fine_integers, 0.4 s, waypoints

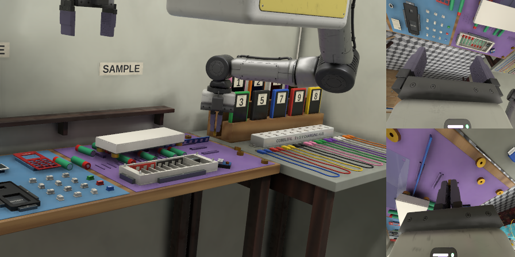R 416 -414 68, 0 0 -100, -79 -61 0, 6. L 420 51 333, 0 0 -100, 0 -100 0, 94. Base. Camera -563 778 405, 65 -73 -22, -73 -68 9
41644,-41364,6790,28223,-13785,72,574,42036,5118,33279,31413,8,-4,9400,0,0,0

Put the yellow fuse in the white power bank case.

38337,-34878,6790,31410,-983,74,0,42003,5089,33275,31416,9,-3,9400,1,-27,-4
